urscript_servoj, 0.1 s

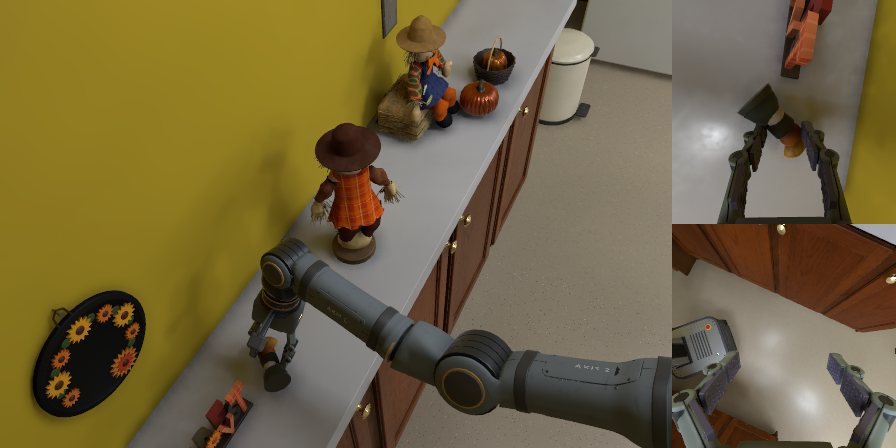R joints 45 14 73 36 -108 117, 635 -229 90, 18 39 -91, 93 -37 2, 106. L joints 50 49 38 10 -91 108, 472 721 51, -10 33 -94, 57 79 21, 46. Torso joints 756. Camera -58 639 999, 63 -9 -77, -27 -96 -10
servoj([0.7850, 0.2468, 1.2776, 0.6315, -1.8781, 2.0373]) # right
rq_move(0) # right
servoj([0.8794, 0.8476, 0.6571, 0.1765, -1.5837, 1.8765]) # left
rq_move(144) # left
set_torso([0.756])

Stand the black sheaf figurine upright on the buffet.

servoj([0.8561, 0.8543, 0.6879, 0.1978, -1.5912, 1.8596]) # left
rq_move(166) # left
